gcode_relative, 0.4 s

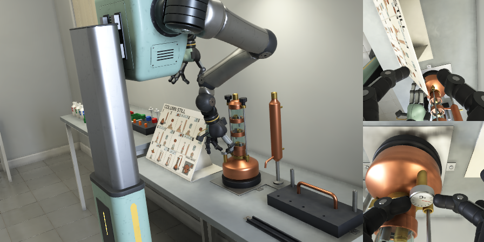R 376 45 137, 30 -1 -95, -6 100 -3, 25, tips 0 -24 129, 23 78 145, 0 19 131, -23 78 145. L 445 326 402, 0 -1 -100, 94 -33 1, 35, tips 0 27 144, 23 -102 129, 0 -26 146, -23 -98 133. Base. Camera -519 -1119 674, 50 83 -26, 83 -54 -11

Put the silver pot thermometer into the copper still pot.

T1 G91 G1 X-0.1 Y-0.1 Z-0.7 A0.0 B0.0 C0.0 S26.7
T1 M100 (thumb) 0.0 -6.9 2.9
T1 M100 (middle) 0.0 8.3 2.8
T2 G91 G1 X0.0 Y0.0 Z0.0 A0.0 B0.0 C0.0 S35.2
